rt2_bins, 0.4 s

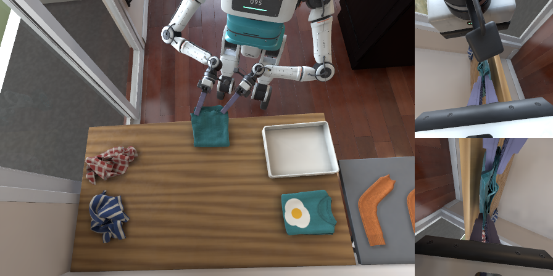R 562 -165 860, 93 -12 -36, 37 12 92, 8. L 519 -37 861, 85 -44 -28, -37 -13 -92, 8. Base. Camera 971 86 1899, -27 -15 -95, -28 96 -7

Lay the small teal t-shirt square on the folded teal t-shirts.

0 134 130 150 114 170 127 241 134 130 150 114 169 126 241 128 128 128
